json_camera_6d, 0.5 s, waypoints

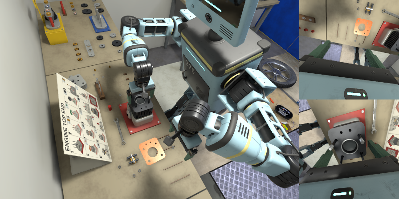R -46 -7 920, -8 59 81, -91 28 -29, 110. L 113 166 674, -9 59 80, -40 -76 51, 110. Base. Camera 920, 8 -59 -81
{"right": {"position": [-0.046, -0.007, 0.920], "rotation": [0.401, 0.758, -0.515, -0.913, 0.284, -0.292], "gripper": 0.110}, "left": {"position": [0.113, 0.166, 0.674], "rotation": [-0.913, 0.277, -0.300, -0.399, -0.760, 0.513], "gripper": 0.110}, "base": [0.000, 0.000, 0.000]}

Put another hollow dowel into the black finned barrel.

{"right": {"position": [-0.062, -0.061, 0.896], "rotation": [0.395, 0.759, -0.518, -0.915, 0.275, -0.294], "gripper": 0.062}, "left": {"position": [0.113, 0.166, 0.674], "rotation": [-0.914, 0.277, -0.296, -0.396, -0.768, 0.504], "gripper": 0.110}, "base": [0.000, 0.000, 0.000]}
